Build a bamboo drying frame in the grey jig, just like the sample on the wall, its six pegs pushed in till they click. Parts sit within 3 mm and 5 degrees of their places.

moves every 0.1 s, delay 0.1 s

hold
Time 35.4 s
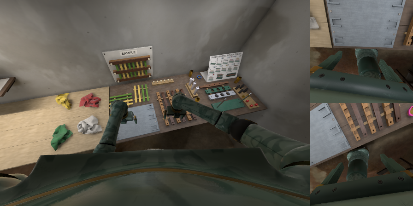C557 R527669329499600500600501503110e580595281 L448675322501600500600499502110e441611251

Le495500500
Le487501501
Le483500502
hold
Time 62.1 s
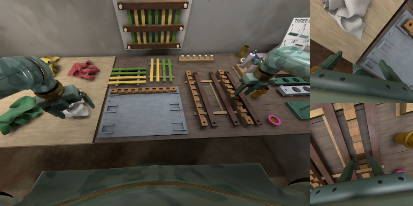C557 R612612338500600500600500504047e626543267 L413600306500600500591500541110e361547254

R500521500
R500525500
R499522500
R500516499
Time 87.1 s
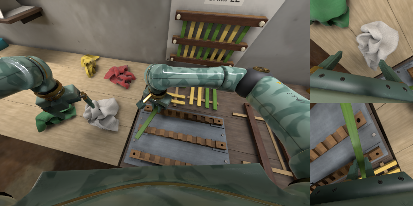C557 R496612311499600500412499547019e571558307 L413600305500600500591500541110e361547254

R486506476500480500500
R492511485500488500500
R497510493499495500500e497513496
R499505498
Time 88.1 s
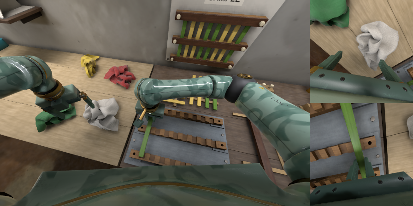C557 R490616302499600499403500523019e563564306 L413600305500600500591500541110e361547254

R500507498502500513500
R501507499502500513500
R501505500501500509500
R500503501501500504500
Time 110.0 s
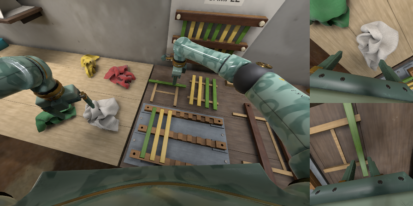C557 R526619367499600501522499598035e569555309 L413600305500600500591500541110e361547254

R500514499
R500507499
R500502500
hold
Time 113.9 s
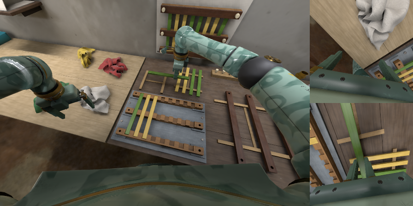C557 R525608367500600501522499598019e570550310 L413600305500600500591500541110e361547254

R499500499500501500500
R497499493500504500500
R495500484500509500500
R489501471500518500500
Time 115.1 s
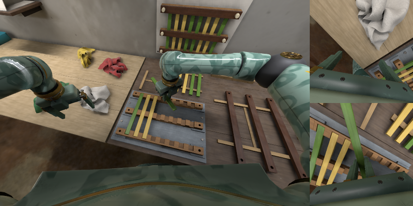C557 R509611326501600502591499541019e579546308 L413600305500600500591500541110e361547254

R479503447499534501500
R481504454499529501500
R485504464499523500500
R490508475499516500500
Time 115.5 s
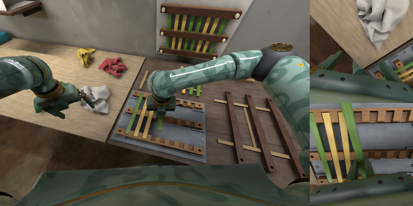C557 R502612306501600501600499497019e571543310 L413600305500600500591500541110e361547254

R494510485500509500500
R497508493500504501500
R499504498
hold
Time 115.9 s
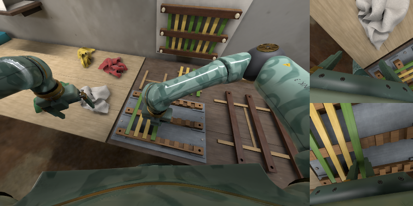C557 R498616297501600500597499477019e566544311 L413600305500600500591500541110e361547254

hold
hold
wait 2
R499503501502500505500
R499506502504500511500
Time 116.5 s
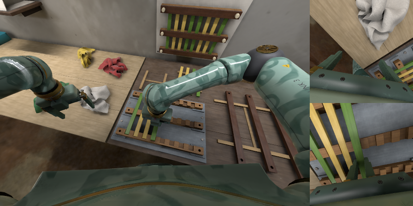C557 R497617297500600500597501477019e567544311 L413600305500600500591500541110e361547254

R500507501504500511500
R501505500503500508500
R500503499501500504500
R499502498
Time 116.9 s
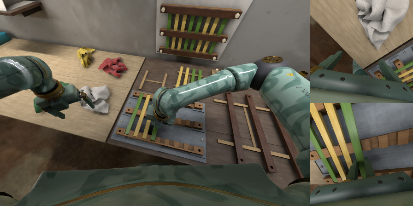C557 R497619297486599505596515477019e575550308 L413600305500600500591500541110e361547254

R500501499499500501500
hold
R502500500
R503501499499500499500
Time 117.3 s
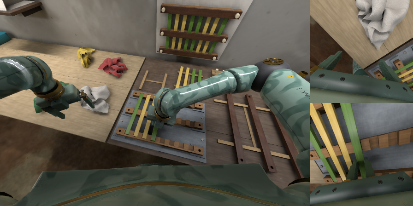C557 R497620297485599504596516477019e576551308 L413600305500600500591500541110e361547254

R502502499498500493500
R501504499497500488500
R501506500497500488500e476496506
R501505500498500492500
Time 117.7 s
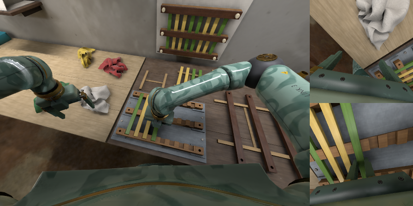C557 R498621297496600501597504477019e571549310 L413600305500600500591500541110e361547254

R500503499500500496500
R500501499
hold
R500500500500500500500
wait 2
R500501499500500500513
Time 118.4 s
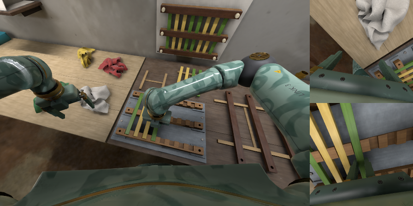C557 R498622297502600500597498476019e566549310 L413600305500600500591500541110e361547254

hold
R500500500
hold
R500498500
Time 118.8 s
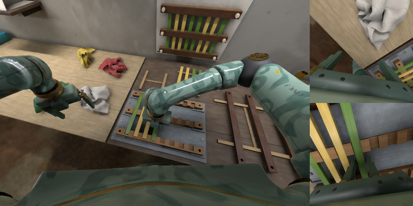C557 R498622297502600500597498476032e566549310 L413600305500600500591500541110e361547254

R500491499
R502482501
R507469508
R515463517
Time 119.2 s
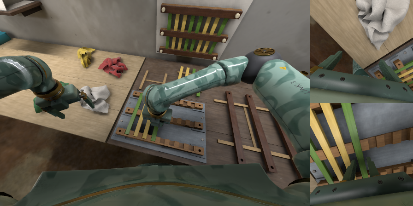C557 R499617298502600500597498477032e567546311 L413600305500600500591500541110e361547254

R527475532500501500500
R537491544500502500500
R542500549e540506487
R543503550500501500503
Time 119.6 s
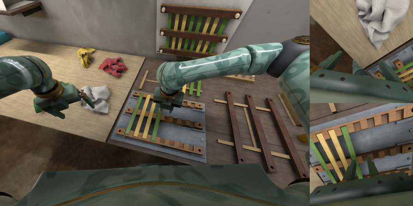C557 R511608313501600500597499475032e579538309 L413600305500600500591500541110e361547254

R542504549
R542503549501501499500
R542503550501502499500
R542503550
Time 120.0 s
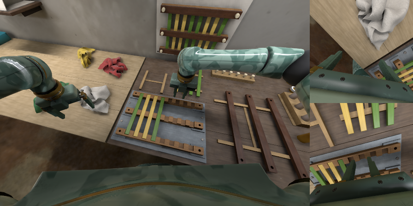C557 R529610335501600499596499473035e592541303 L413600305500600500591500541110e361547254

R542503549501501500500
R540503547501501500500
R536502543
R530503536501501500500
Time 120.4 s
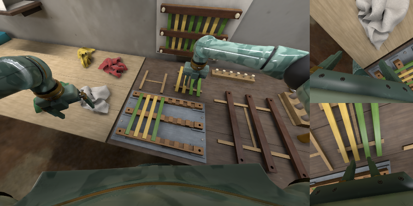C557 R547611355500600500596500472035e594543302 L413600305500600500591500541110e361547254

R520508525
R512512515501501499500
R504510506
R500505501
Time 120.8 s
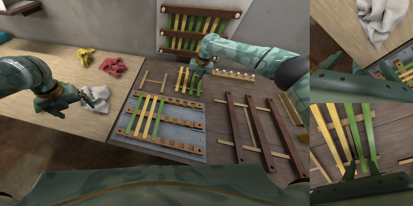C557 R555615365501600500596499471035e591546303 L413600305500600500591500541110e361547254

R500501500
R500500500500500500500
hold
hold
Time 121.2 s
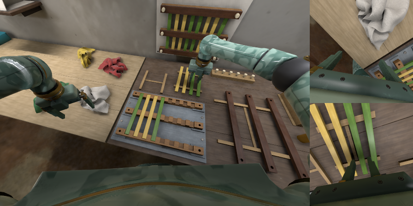C557 R555615365501600500596499471035e590547303 L413600305500600500591500541110e361547254

hold
R500508500
R500518500
R500522500
R500521500
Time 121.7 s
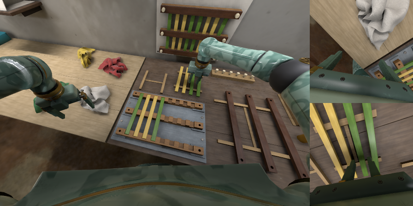C557 R555619365501600500596499471035e589549303 L413600305500600500591500541110e361547254

R500515500
R500507500
hold
R500500499
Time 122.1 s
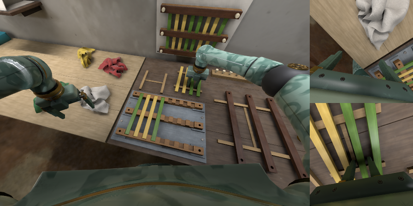C557 R555626366501600500596499471035e587552303 L413600305500600500591500541110e361547254

R500500499500499500465
hold
R500499500500500500500
hold
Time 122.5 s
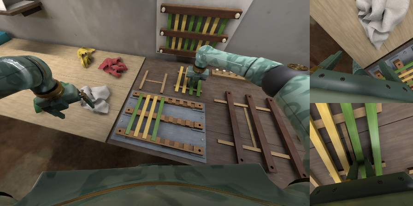C557 R555626365501600500596499471019e587553303 L413600305500600500591500541110e361547254

hold
hold
R500491499
R499481498
R495468491
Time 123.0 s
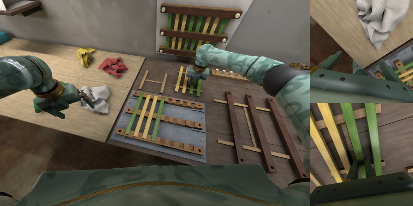C557 R555624365501600500596499471019e588552303 L413600305500600500591500541110e361547254

R488460482
R478466467500499500500
R470478454
R466490448499499500500
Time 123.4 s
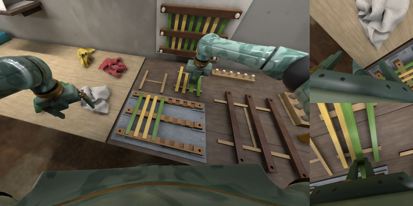C557 R548610355501600501596499472019e594544301 L413600305500600500591500541110e361547254

R465498447
R464502446499499500500
R464504446499499501500
R464504446499499501500
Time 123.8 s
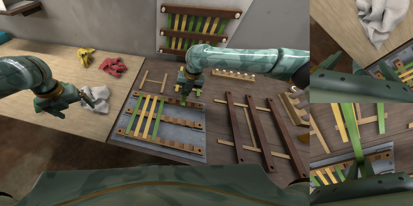C557 R533609332501600501596499473019e597541300 L413600305500600500591500541110e361547254

R464505446499499500500
R464504447499498500500
R465504448
R470505454
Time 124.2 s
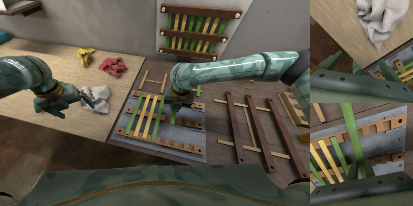C557 R518611310501600500597499475019e590541304 L413600305500600500591500541110e361547254

R475506462
R482508474500499501500
R489510484
R496509492
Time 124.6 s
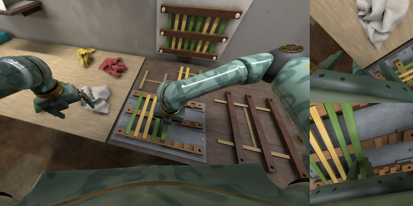C557 R508614296501600500597499476019e578543309 L413600305500600500591500541110e361547254

R499505497
R500502500
hold
hold
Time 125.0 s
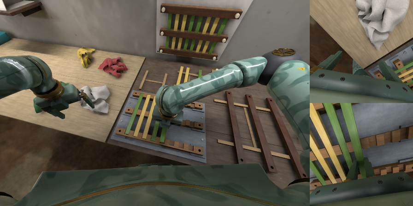C557 R507616295501600500597499476019e576545309 L413600305500600500591500541110e361547254

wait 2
R500503500502500506500
R500507501504500511500
R501507501504500511500
R501504500503500508500
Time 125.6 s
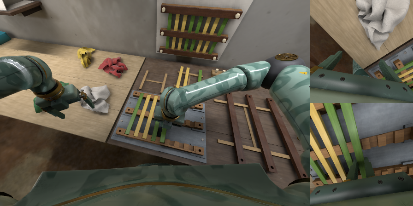C557 R508618295493600503597508476019e582549307 L413600305500600500591500541110e361547254

R500502499501500505500
R499501498
R500501498
R500501499499500500500
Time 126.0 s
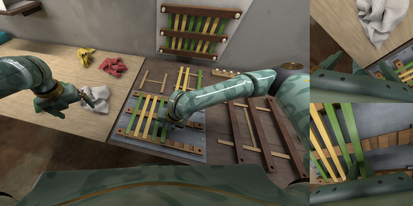C557 R507619295485599505596516476019e587552304 L413600305500600500591500541110e361547254

R502501500
R503501500499500499500
R502501499498500493500
R502503499497501488500
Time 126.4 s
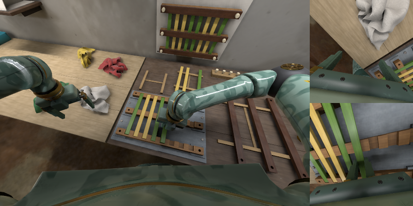C557 R508620295485599504596516477019e587553304 L413600305500600500591500541110e361547254

R501506499497501488500
R501506500498500492500
R501504500499500496500
hold
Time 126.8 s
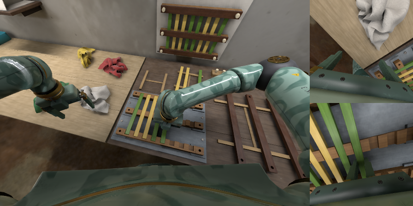C557 R508622295500600500597500476019e578550308 L413600305500600500591500541110e361547254

hold
hold
R501499499500500500513
hold
hold
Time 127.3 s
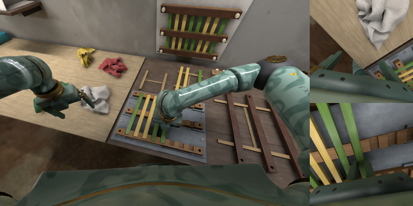C557 R508622295501600499597498476020e577550308 L413600305500600500591500541110e361547254

R500500500
R499496500
R499489500
R502479506
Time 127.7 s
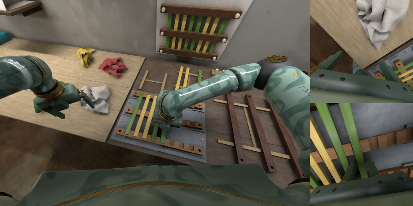C557 R508622295502600499597498476032e577549308 L413600305500600500591500541110e361547254

R506470517
R511470531500501500500e517480497
R515480545e520489494
R518491554500501500500e519498493
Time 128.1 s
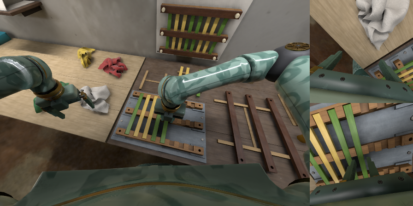C557 R510612300501600500597499476032e581541308 L413600305500600500591500541110e361547254

R519498556500501500500
R520502557
R520503558501501500500
R520503557501502500503
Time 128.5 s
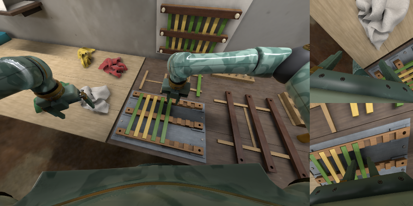C557 R518609326501600499597499474032e586541306 L413600305500600500591500541110e361547254

R519503556
R519504556501501500500
R518504555501501500500
R517504549501501499500
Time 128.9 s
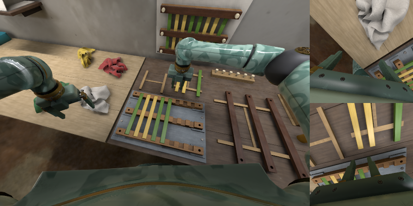C557 R527610351500600499596499472035e583544307 L413600305500600500591500541110e361547254

R514504542502501499500
R510507531
R507511519
R503511510
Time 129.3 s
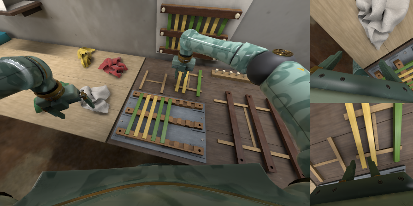C557 R533612369500600499596499471035e573546310 L413600305500600500591500541110e361547254

R501507504
hold
R500501499500501500500
hold
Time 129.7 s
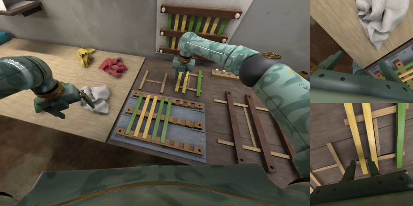C557 R534616372501600500596499471035e570548310 L413600305500600500591500541110e361547254

hold
hold
hold
R500508500
R500517500
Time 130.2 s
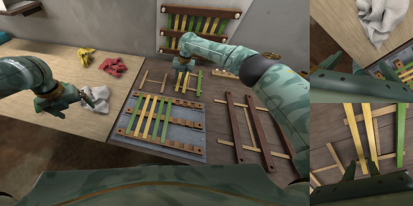C557 R534616372501600500596499470035e570549310 L413600305500600500591500541110e361547254

R500522499
R500521499
R500515499
R500507500
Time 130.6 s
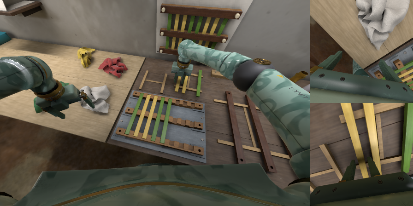C557 R534624371501600500595499470035e567553309 L413600305500600500591500541110e361547254

hold
hold
R500499500501500500465
hold
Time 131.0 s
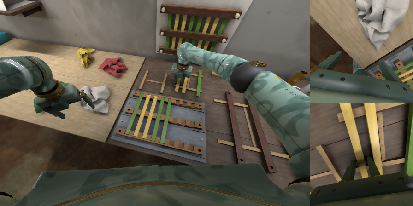C557 R534626372501600500596499470035e566554309 L413600305500600500591500541110e361547254

hold
hold
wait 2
R500492499
R499482497
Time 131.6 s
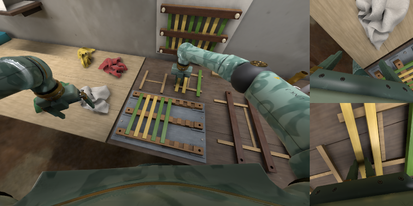C557 R534626372501600501596500470019e567554309 L413600305500600500591500541110e361547254

R497470487
R495463474
R492467457499499500500
R489476445
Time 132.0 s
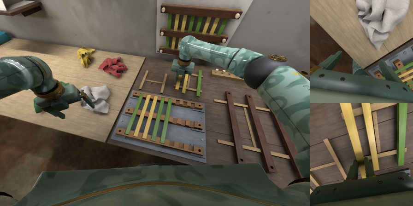C557 R532615366501600501595500470019e576548308 L413600305500600500591500541110e361547254

R488484439499498500500e530483491
R488490438
R488492437498499500500
R488492437498499500500
